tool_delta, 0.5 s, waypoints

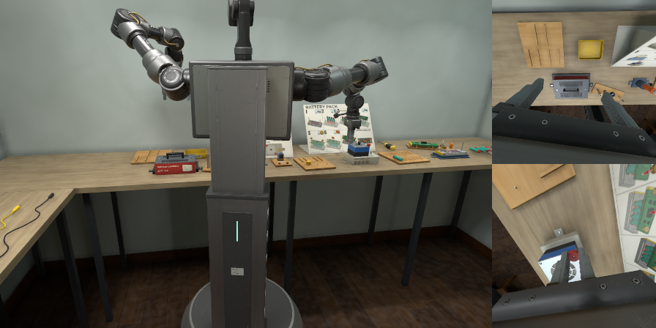R 563 442 1630, 0 100 0, -5 0 100, 18. L -353 218 1612, 0 100 0, 100 0 -8, 110. Base. Camera 1356, 0 34 94, 100 0 0

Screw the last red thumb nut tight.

R500500500501500606482 L500500500
